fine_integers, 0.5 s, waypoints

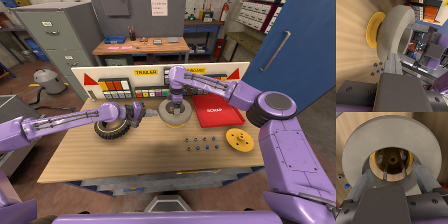R 572 -48 105, 0 0 -100, 100 9 0, 89. L 515 60 130, 36 -81 -47, 19 -43 89, 0. Base. Head -1 48. Camera 131 -1 568, 67 -1 -75, -1 -100 0
57200,-4831,10538,-21184,-23190,31,8851,51533,6034,13021,20213,4222,2574,0,0,0,0,-142,8388

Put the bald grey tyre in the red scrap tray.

58011,-8408,16853,-21202,-23216,2,9383,51401,17585,13038,24691,3292,1784,2900,4,0,-6,-143,8385
